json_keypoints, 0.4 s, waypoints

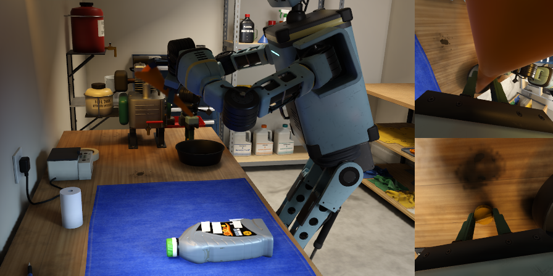R 456 -216 799, 0 -1 -100, -33 94 -1, 39. L 509 100 1060, 17 -56 -81, -28 -82 50, 28. Base. Camera 413 1581 1353, -2 -96 -29, -100 1 2
{"right": {"points": [456.1, -215.3, 918.5, 465.5, -244.1, 798.7, 445.9, -188.1, 798.3]}, "left": {"points": [488.2, 167.4, 1157.9, 502.0, 80.8, 1072.6, 515.3, 120.1, 1048.4]}, "base": [0.0, 0.0, 0.000]}

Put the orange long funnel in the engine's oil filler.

{"right": {"points": [456.0, -215.7, 917.3, 463.4, -239.7, 797.4, 447.0, -192.7, 797.3]}, "left": {"points": [510.9, 75.5, 1198.2, 534.7, -13.4, 1117.8, 558.8, 21.6, 1099.6]}, "base": [0.1, -0.1, 0.000]}
